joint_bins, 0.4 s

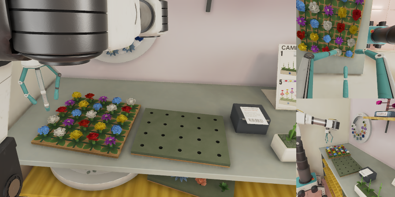R joints 79 16 -95 117 75 -88 -50, 424 91 158, 1 0 -100, -88 48 0, 70, tips 0 -41 199, 37 21 200, -36 21 200. Torso joints 421. Base. Camera -250 -329 604, 85 7 -52, 9 -100 1

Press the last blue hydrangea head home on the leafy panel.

138 140 139 131 143 121 117 103 128 128 128 127 128 128 128 128 128 128 128 128 128
